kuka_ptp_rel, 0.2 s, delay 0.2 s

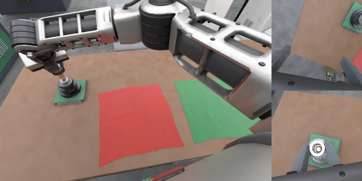R joints 90 -9 -98 66 -121 66 -111, 557 145 1014, 58 16 -80, 26 -96 0, 33. L joints -34 127 38 93 120 -87 24, 438 352 1152, 0 0 -100, 0 -100 0, 110. Torso joints 466. Base. Head -19 52. Camera 111 -24 1332, 58 -20 -79, -32 -95 0

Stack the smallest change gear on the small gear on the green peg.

R: PTP_REL {A1 -1.21, A2 -0.20, A3 -0.94, A4 -0.56, A5 -0.95, A6 -1.08, A7 0.53}
R: GRIP(0.5)
